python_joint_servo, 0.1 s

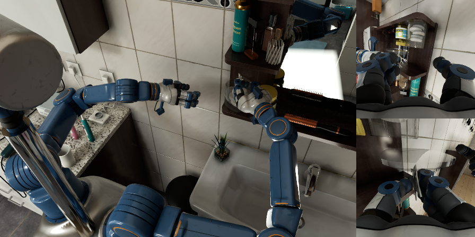R joints -96 -80 -76 105 -35 34 -146, 534 -282 1319, 67 74 0, -74 67 0, 0, tips 0 -12 116, 15 11 121, -15 10 121. L joints 33 92 97 127 44 -65 148, 485 -111 1280, 64 -69 -34, 67 72 -19, 62, tips 0 43 116, 15 -41 118, -15 -42 117. Torso joints 340. Camera -213 -455 1967, 60 34 -72, 43 -90 -7
right.servo_j([-1.673, -1.396, -1.318, 1.826, -0.609, 0.598, -2.547])
right.gripper.move(0.000)
right.move_thumb(0.000, -0.012, 0.116)
right.move_index(0.015, 0.011, 0.121)
right.move_middle(-0.015, 0.010, 0.121)
left.servo_j([0.574, 1.604, 1.686, 2.208, 0.775, -1.139, 2.579])
left.gripper.move(0.062)
left.move_thumb(0.000, 0.043, 0.116)
left.move_index(0.015, -0.041, 0.118)
left.move_middle(-0.015, -0.042, 0.117)
torso.move(0.340)

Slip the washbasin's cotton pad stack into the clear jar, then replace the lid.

right.servo_j([-1.760, -1.388, -1.361, 1.741, -0.602, 0.585, -2.580])
right.move_thumb(0.000, -0.001, 0.108)
right.move_index(0.015, -0.001, 0.114)
right.move_middle(-0.015, -0.001, 0.115)
left.servo_j([0.571, 1.601, 1.689, 2.210, 0.778, -1.142, 2.580])
left.gripper.move(0.063)
left.move_middle(-0.015, -0.041, 0.118)
